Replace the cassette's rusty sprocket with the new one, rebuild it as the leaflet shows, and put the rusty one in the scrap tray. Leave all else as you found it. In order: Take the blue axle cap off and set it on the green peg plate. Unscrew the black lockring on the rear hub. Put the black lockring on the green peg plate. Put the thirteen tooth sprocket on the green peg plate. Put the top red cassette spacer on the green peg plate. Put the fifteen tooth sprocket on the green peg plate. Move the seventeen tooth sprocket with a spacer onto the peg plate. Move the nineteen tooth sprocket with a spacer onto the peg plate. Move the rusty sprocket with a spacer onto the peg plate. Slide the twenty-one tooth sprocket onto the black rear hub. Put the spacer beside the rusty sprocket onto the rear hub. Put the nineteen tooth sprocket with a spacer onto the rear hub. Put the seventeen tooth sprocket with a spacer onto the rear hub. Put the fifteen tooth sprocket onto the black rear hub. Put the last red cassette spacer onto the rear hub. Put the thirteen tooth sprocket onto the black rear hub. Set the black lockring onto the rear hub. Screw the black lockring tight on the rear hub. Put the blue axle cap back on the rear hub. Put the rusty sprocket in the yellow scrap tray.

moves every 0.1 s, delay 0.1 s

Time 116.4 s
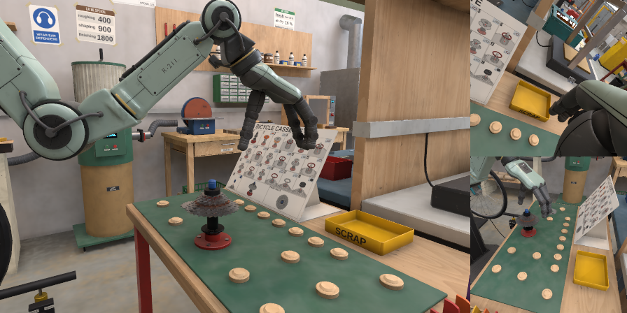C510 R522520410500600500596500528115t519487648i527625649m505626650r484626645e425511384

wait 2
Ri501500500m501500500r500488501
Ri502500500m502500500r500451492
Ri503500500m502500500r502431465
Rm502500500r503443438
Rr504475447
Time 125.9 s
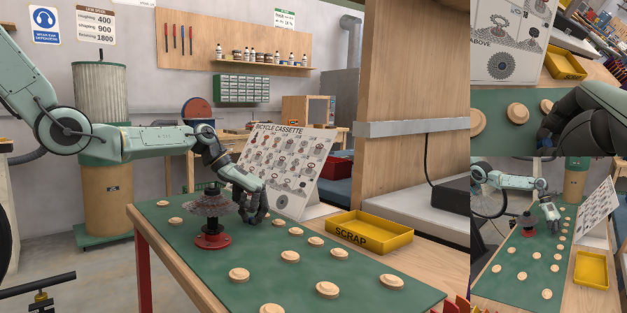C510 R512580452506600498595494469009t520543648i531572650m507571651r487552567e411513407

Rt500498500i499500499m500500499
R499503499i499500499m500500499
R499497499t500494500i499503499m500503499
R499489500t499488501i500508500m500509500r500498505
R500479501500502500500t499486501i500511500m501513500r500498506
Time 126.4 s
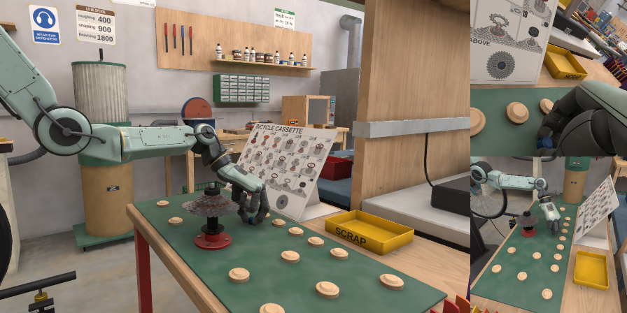C510 R512579452505600498595494469016t520539648i530575649m507574649r487551567e411514406

R500471500500505500500t500492500i500507500m501508500r500499506
R499463499501508501500i500502500m501502500r500499507
R498457497501510501500r500499506
R495454493500511501500t500501500
R490454488500512502500t500498500i500502500m500503500r500500502
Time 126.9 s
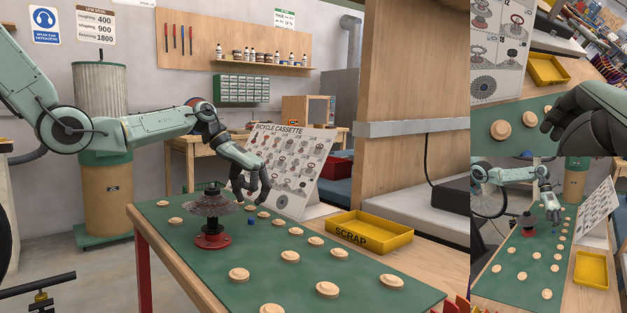C510 R511559451505600499590495457035t519529648i530583650m508583650r487549578e412512408

R484459481500512502500t500494500i500506500m500506500
R478465474500512502500t500491500i500508500m500508500
R473475468500512502500m500506500
R471483465500512502500
R472491466500511502500
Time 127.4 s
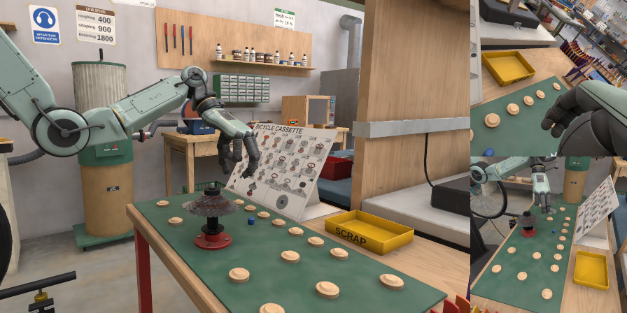C510 R499541438503600500578497437051t519521648i530591650m508591650r487549580e407516404

R474498469500510502500
R479504476500508502500
R485509483500507502500
R492511490499505502500
R497511495499503501500
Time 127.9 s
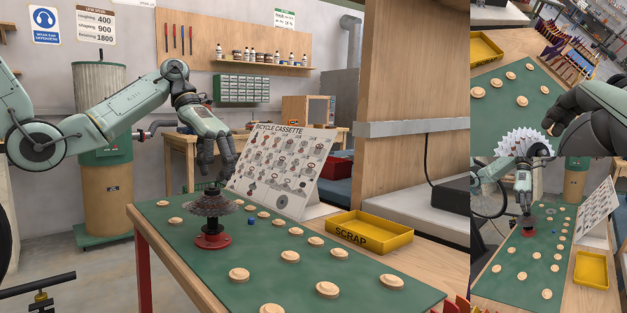C510 R488541425501600501567500426052t519520648i530591650m508592650r487549580e401521398

hold
R500502500
hold
hold
R500506499
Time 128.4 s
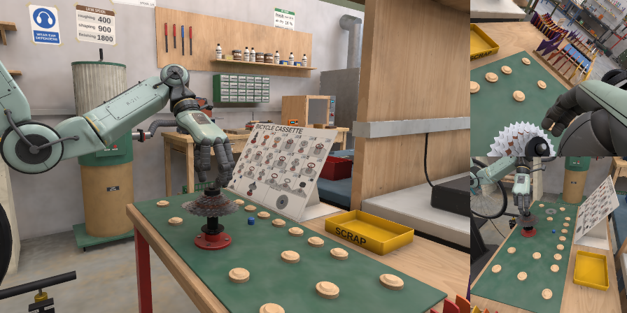C510 R487544424500600500566500425052t519520648i530591650m508592650r487549580e401521398

R500512499
R500512499
R500508499t500502500i500499500m500498500
R500504500500501500500t500506500i500495500m500495500
Rt500509500i500492500m500492500
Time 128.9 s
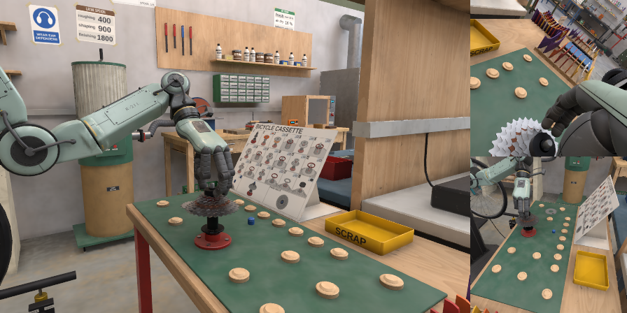C510 R487549424500600500565500424048t519523648i530590650m508589650r487549580e399521396

Rt500510500i500490500m500490500
Rt500510500i500490500m500490500
R500500500t500501500i500499500m500498499
Rt501513496i499496498m500493496r500500497
Rt503524493i498490497m499488495r500500496
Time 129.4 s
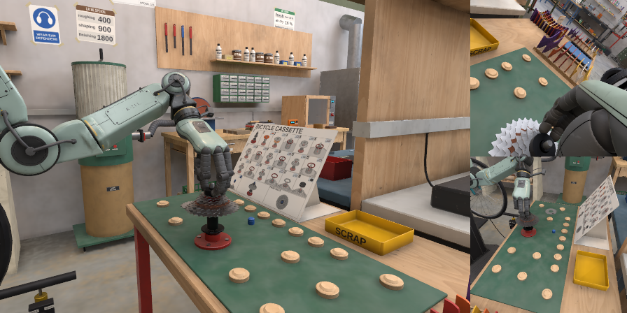C510 R487549424500600500565500424033t519530648i531583650m508582649r487549579e399521397

Ri499489497
Rt503523494i499487497m500489497r500500497
Rt503525492i499485496m500487496r500500497
Rt503527491i498485496r500500497
Rr500500497
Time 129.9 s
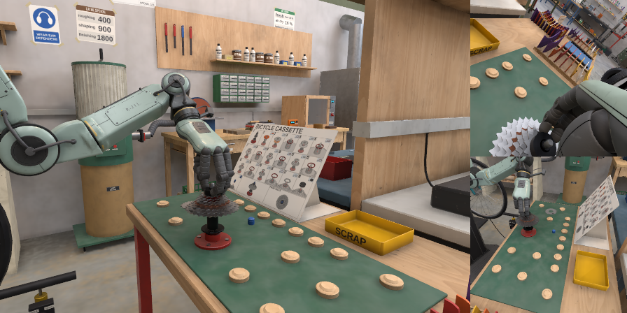C510 R487549424500600500565500424031t519531648i531582649m508580649r487549573e399521397

R500500500500498500500r500501497
R500500500500488500500
R500500499501477500500t503524493i498487497m500489496r500501497
R500500499501468500500t501519495i499489497m500491497
R501500500500462500500t498524493i499486497m500491497r499501498
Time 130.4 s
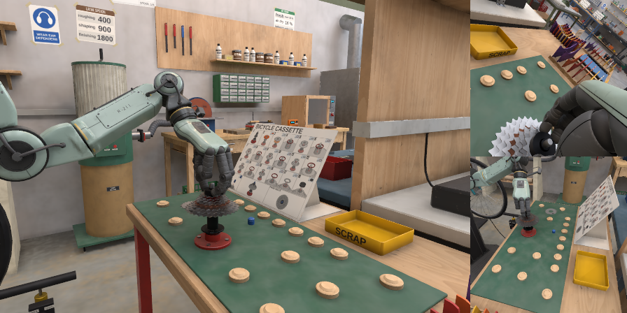C510 R487549423500600500586500448030t526532648i530582650m507578649r487550569e394524391

R501500501500461500500t495527491i498485496m500490496r499502499
R501500501501463499500t493527491
R501500500501464499500t494525492m501491496
R500500499500465500500
R500500499500466500500t499526492m500488496
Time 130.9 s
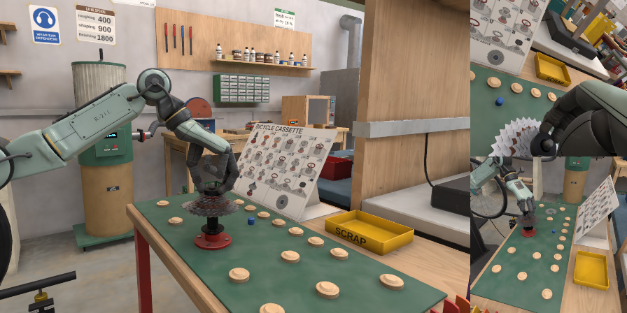C510 R487549424500600500599500517030t519532648i531582650m508581649r486552568e387527382

R501501498501467500500t500526492
R501500498501467500500
R501500499500466501500
R501501499500465501500
R501501498500464501500
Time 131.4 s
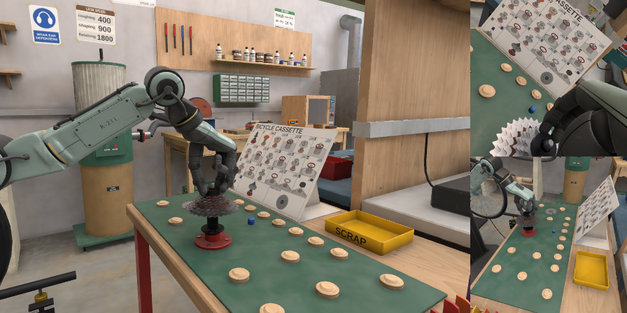C510 R488549424501600500567499574030t519532648i531581650m507580649r486552568e394526379

R501501498500462501500
R501501499499460501500
R501501499499458501500
R502501499500457501500
R502501499500461501500
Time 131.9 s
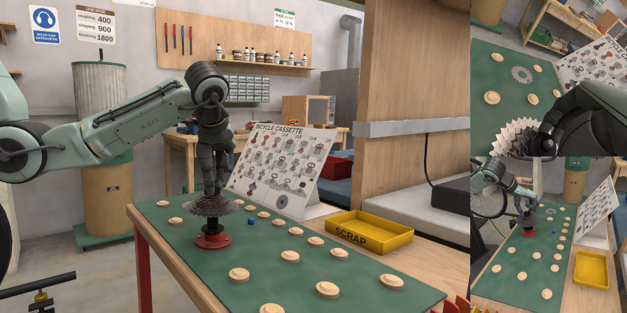C510 R488549424501600501495499600030t519532648i531581650m507580649r486552568e413518380

R501501499499467501500t500525492
R501501499499478502500t500512497i499493498m500494498
R501501499499491502500t500499500i500499500m500499500
R501500499498500501500i500501500m500501500
R500500499498504501500t499499500
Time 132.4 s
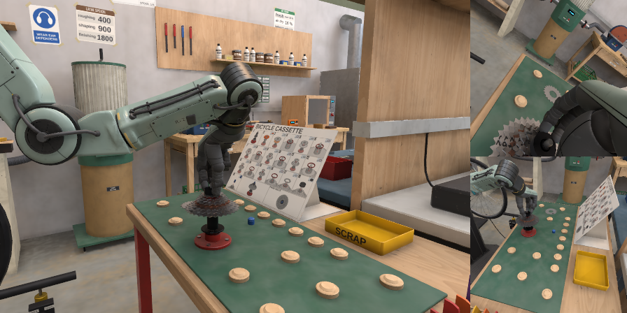C510 R488548424500600501463499593033t520530648i531583650m507582650r486552568e422513383

R499501499499509501500i499500500m500501500
R500501499500514500500t499499500i499501500m500501500
R500500499500524500500t500494500i500505500m500505500r500499501
R499500499499535500500t500492500i500507500m501508500r500498505
R498500500500541500500t500494501m501506500r501497508
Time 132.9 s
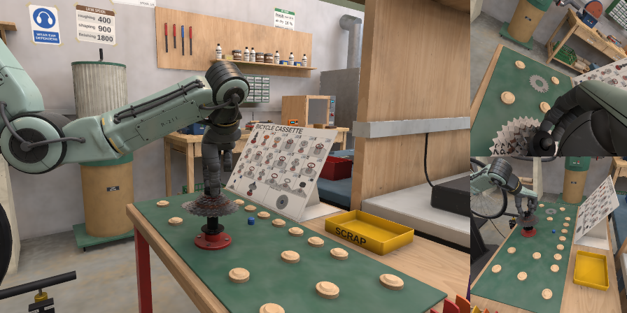C510 R488549423500600500501500600044t519525648i531589650m507587650r486551569e413518380

R498500501500543500500i500501500r501498508
R498501501500541500500r500499506
R499501500500539499500r500500504
R499500500500537499500
R499500500500536500500r500500501
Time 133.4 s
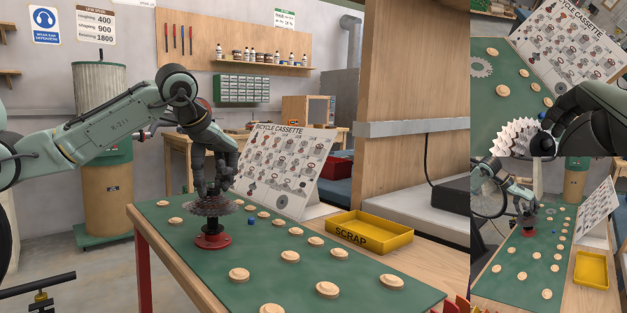C510 R488548423500600500571500571049t519522649i531590650m508590650r487549579e394526380

R499501501499535500500
R499501501499534499500
R499500501499534499500
R499500501499534500500
R500500501500535500500
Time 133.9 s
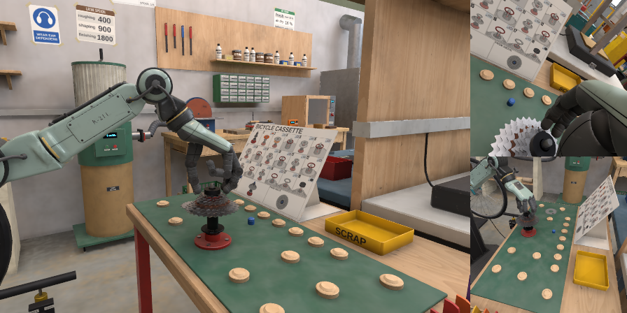C510 R487548423500600500599500511049t519522649i531590650m508590650r487549579e387527382

R500501501500536500500
R499501501499537500500
R500500502499538501500
R500500502499540501500
R500500501499542501500
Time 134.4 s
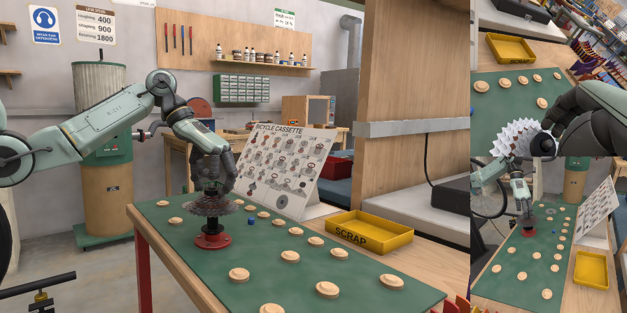C510 R487549424501600501581500442049t519522649i531590650m508590650r487549579e395524392

R500500501499535501500
R500500501499524501500t500502500i500499500m500499500
R500500500499514501500t500506500i500495500m500496500
R499500500499506501500i500492500m500493500
Rt500506500i500495500m500495500
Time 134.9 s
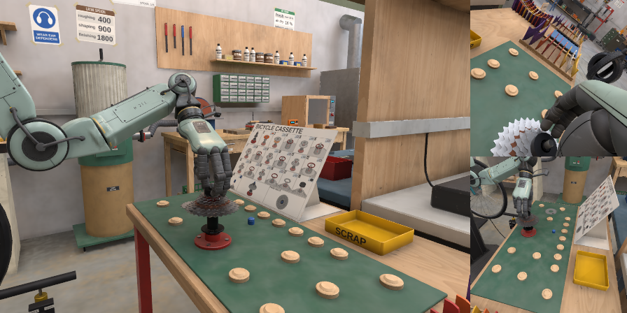C510 R487549424500600500551500414040t519527649i531585650m508586650r487549579e403519399

R500500500t500505500i500494500m500495500
Rt500505500i500499500m500495500
Rt501507498i499496499m500497499
Rt502516495i499492497m500494497r500500497
R500500500500494500500t501513496i499493498m500495498
R500499500500487500500t501514497i499492498m500494498r500500496
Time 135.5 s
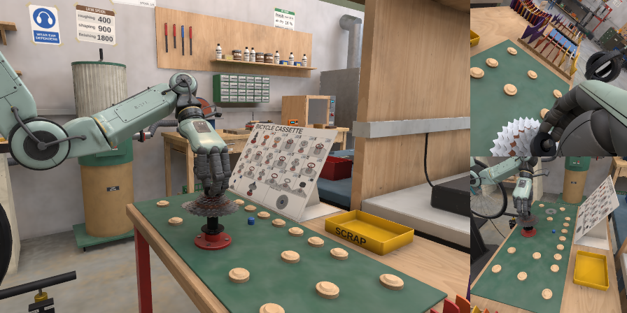C510 R487549424500600500552500415032t519531648i531582650m508582649r487549578e402520399

R500499499500476500500t501516496i499491498m500493498r500500497
R500499499500464500500r500500497
R500499499501459500500t502519495i499490498m500492497r500500497
R500499499501459499500t502520495i499489498m500491497r500501497
R500499499501461499500t502522494i498488497r500501497
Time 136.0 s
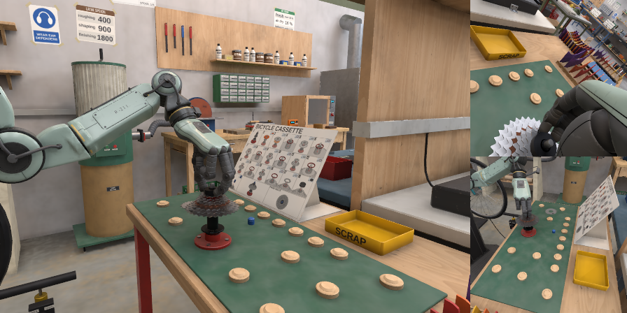C510 R487549424499600500591501459032t519531648i531581650m508581649r487549572e391525388

R500500499501463500500i498489497r500501497
R500500499500464500500t502520495r500501497
R500500499500465500500i499490498m499492498
R500500499501466500500t501518496i499491498m500493498r500501498
R500500499501467500500r500501499
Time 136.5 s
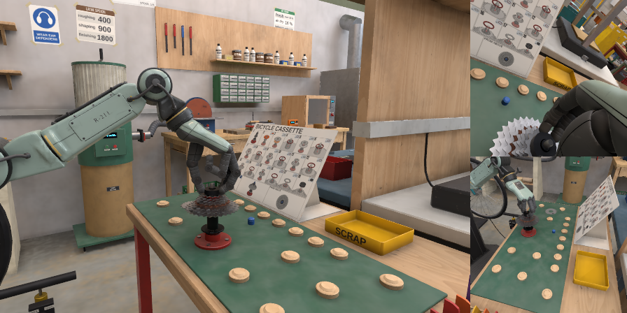C510 R487549424500600499596500528031t520531648i531582650m508581649r486551568e388527381

R500500499501466500500t501516496
R500500500500465501500m500494498
R500500500500464501500t500514496i499491498
R500500499501463501500i499492498
R501500499501460501500t501514497
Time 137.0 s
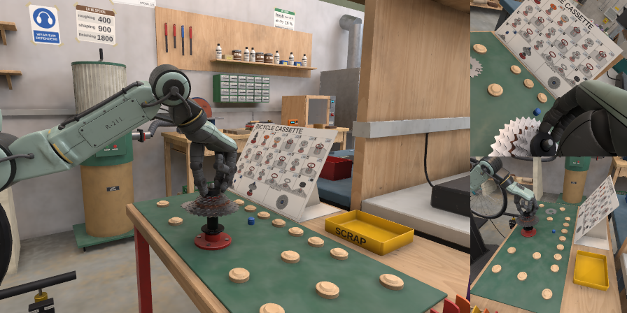C510 R488549423501600500558500582031t519531648i531582650m508582650r486551567e398524379

R501500500500458501500
R501500500500457501500t501515497i498491498
R501500499500456501500t501516496
R500500500499464501500
R500500500499475501500t501514497i499491498
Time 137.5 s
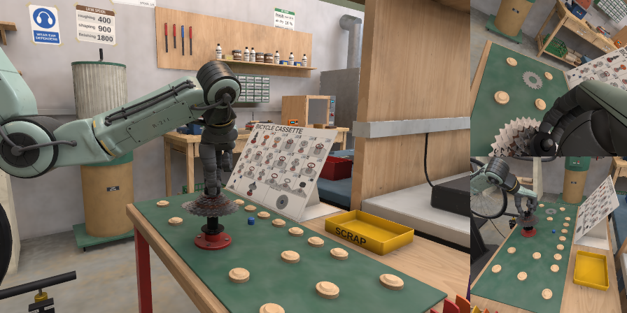C510 R488548424501600501481500598031t520531649i531582650m508582649r486551567e419515382

R500500500500485501500t500507499i499496499m500497499
R500500499500494501500t499500500i500501500m500500501
R500500499499500500500t500499500m500501500
R500500499499504500500
R500500500500509500500t500499500i500501500m500501499
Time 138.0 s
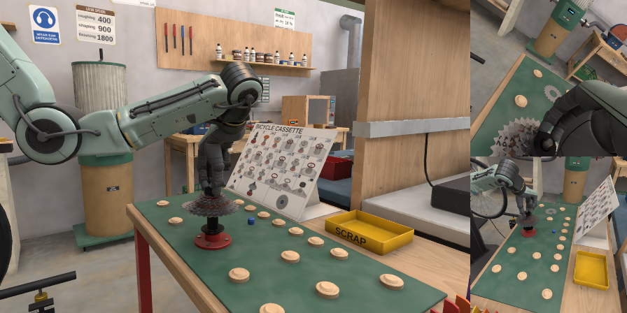C510 R488548424500600500464500593035t519530649i531584650m508583650r486551567e422513383

R500500500500514500500t500499500m500501500
R499500499500523500500t500495500i500505500m500505500r500499501
R499500499500535500500t500493500i499506500m500506500r500498506
R499500500500541500500r500497508
R498500501500542500500r500498508
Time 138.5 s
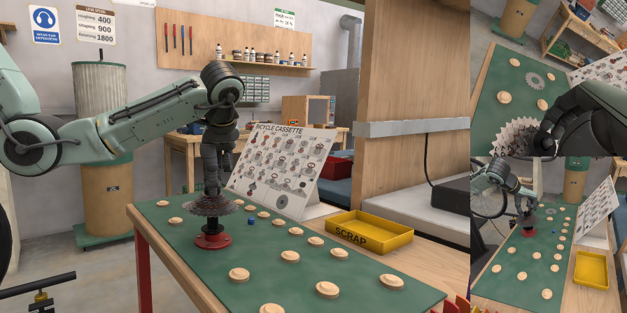C510 R488548423499600500510500600046t519524649i531589650m508589650r487549571e409521380

R498500501500541499500i500500499r500500506
R499500500500539499500i500499500r500500504
R499500500500537499500
R500500501500536499500
R500500501500534499500
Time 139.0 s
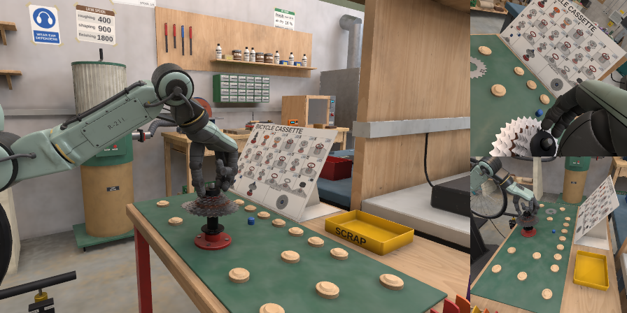C510 R488548423499600500576500565049t519522649i530590650m508590650r487548579e391526380

R499500501499534499500
R499500501499534500500
R500501501499534500500
R500500501499535500500
R500500501499536500500
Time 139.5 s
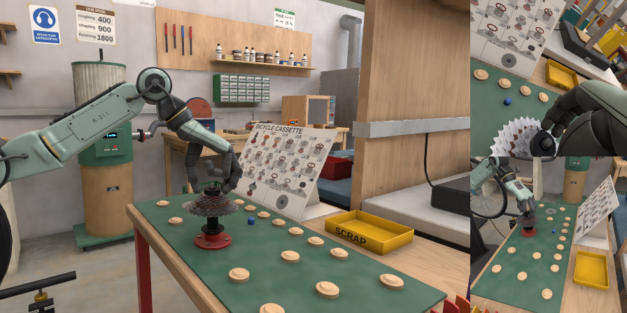C510 R487548423500600500600500504048t519522649i530590650m508590650r487548579e388527384

R500501502499537500500
R500500502499538500500
R500500501499539500500
R500500502499541501500
R500500502499535501500
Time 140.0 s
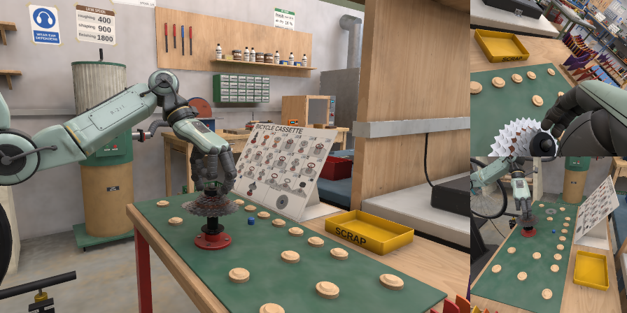C510 R487549424501600501577500436048t519522649i530590650m508590650r487548579e397522395

R500499501499524501500t500501500i500498500
R500499500500513501500t500505500i500495500m500496500
R500500500500506501500t500508500i500494500m500493500
Rt500505500i500494500m500490500
R500500500t500504500i500494500m500495500
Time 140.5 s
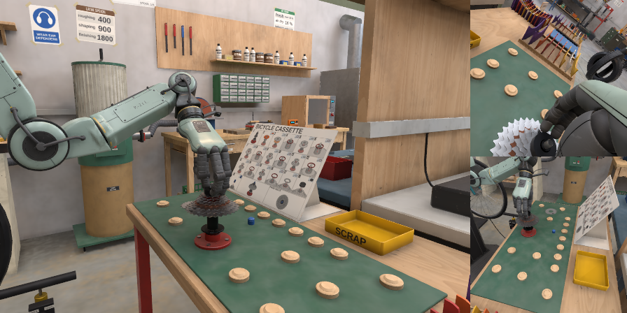C510 R487548424500600500551500414037t519528649i530584650m508585650r487548579e403519400

Rt500501500i500498500m500501500
Rt501513497i499493498m500496498r500500498
Rt502523494i499489497m499491497r500500496
R500500500500494500500t502520495
R500499500500487500500t502520495i499488497m500491497r500500496
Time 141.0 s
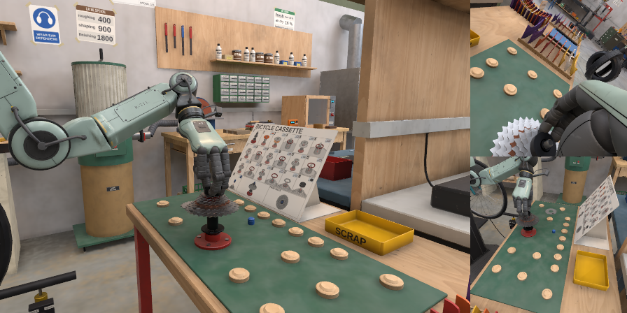C510 R487549424500600500554500416032t519531648i531582650m507581649r487548576e402520399

R500500500500476500500t502519495r500500497
R500500500500464500500r500500497
R499500499500458499500r500501497
R500500499501459499500
R500500499501461500500t502518495i499489497m499492498r500501497
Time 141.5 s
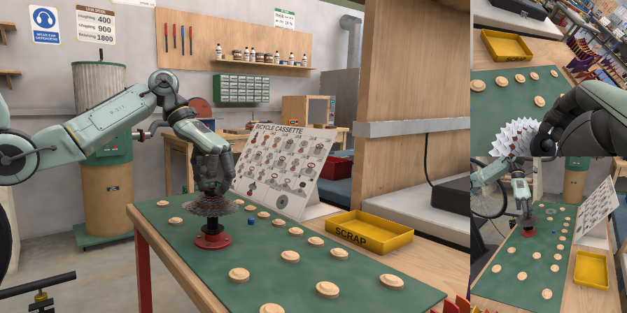C510 R487549424500600499591500459032t520531648i531582650m508581649r487549571e393524390

R500500500501464500500r500501497
R500500500501465499500t501517496m500493498
R500500500500465500500r500502499
R500500499500466500500
R500500499501467500500
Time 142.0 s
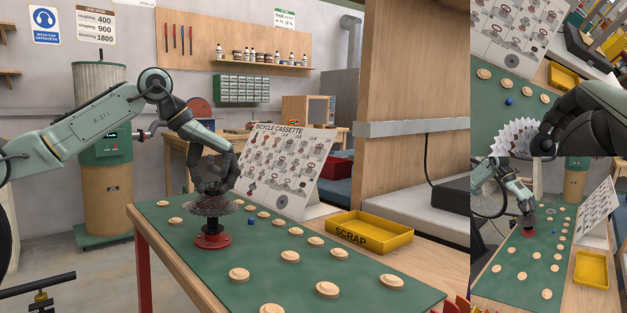C510 R488548423500600499594500534032t520531648i531582650m508581649r487551568e388527381

R499500500501466500500
R500500500500465500500t501516496i498490498r500500499
R500500499500464501500
R500500499500463501500m500494498
R500501499500461501500
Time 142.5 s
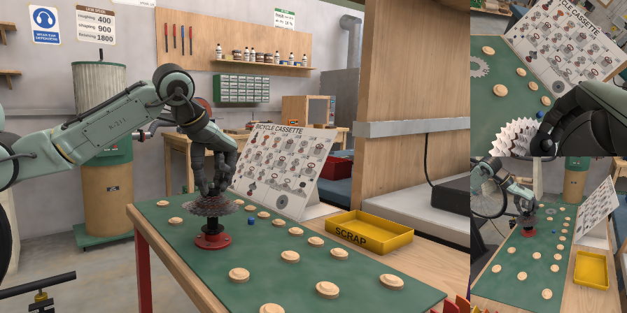C510 R488548423501600500557500582032t520531648i531582650m508581649r487552567e395525380

R500501499500458501500
R500500499500457501500
R500501499500457501500
R500501500500464501500
R500500500499474501500t501514497i499490497
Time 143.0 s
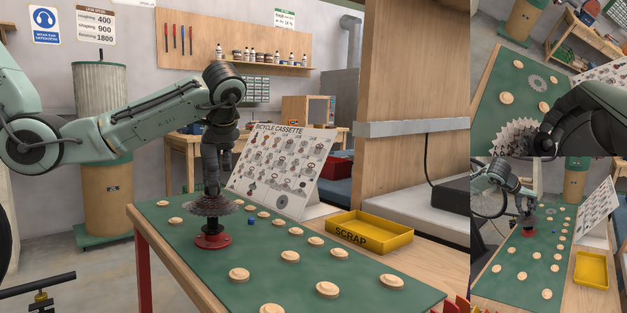C510 R488548424501600501481499598032t520531648i531582650m508581649r487552567e416517381

R500500499499485501500t500507499i500495499m500497499
Rt500501500i500501500m500501500
R500500499499501500500t500499500
R500500499499504500500i500501500m500501500
R499500499500508500500t500499500
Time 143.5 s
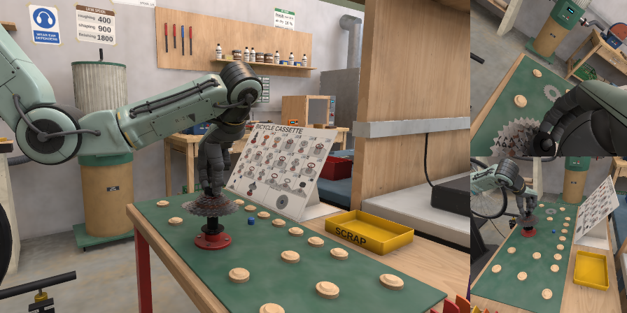C510 R488548424500600500465500594036t519529649i531584651m508583650r487552567e422513383

R499500499500514500500t500499500i500501500m500501500
R500501500500524500500t500495500i499506500m500505500r500499501
R500500500500535500500t500494500i499507500m500507500r500498506
R499500500500541500500i500504499m500505500r500499507
R498500500500543499500m500501500r500499507
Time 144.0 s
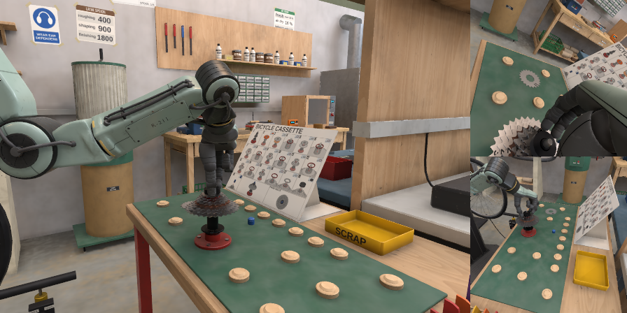C510 R488548423499600500517500598048t519524649i530590650m508590650r487550572e409520380

R498500500500541499500r500499506
R499500501500539499500r500499505
R500500501500537499500
R500500501500536499500
R499499501500535499500r500500501
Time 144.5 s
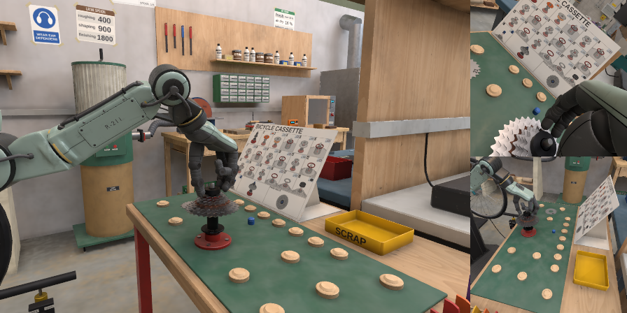C510 R488548423499600500580500560048t519523649i531590650m508590650r487549579e391526380

R499499501500534499500i500499500
R500500501499534499500
R500501501499534500500
R500500501500535500500
R500499501499536500500
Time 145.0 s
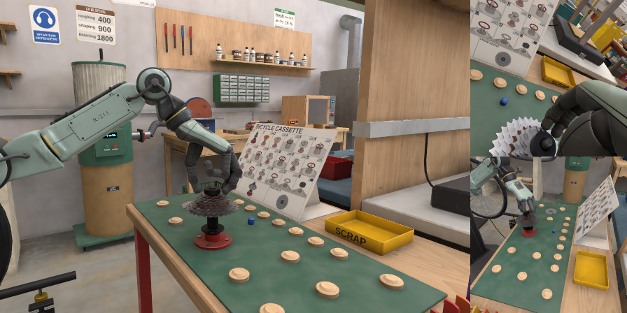C510 R487548423500600501600500498048t519523649i531589650m508590650r487549580e388527383

R500500502499537500500
R500500502499538500500
R500500501499540500500
R500499502499542500500
R500499502499535501500
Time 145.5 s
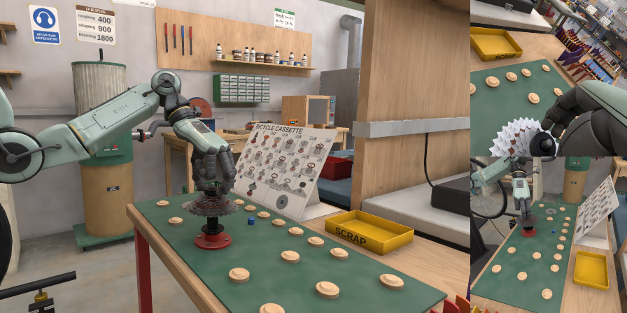C510 R487548424501600501576500435048t519523649i531589650m508590650r487549580e395524392

R500499501499524501500m500499500
R500500500500514501500t500504500i500497500m500496500
Rt500507500i500493500m500493500
R500499500500501500500t500505500i500491500m500495500
Rt500504500i500496500m500495500
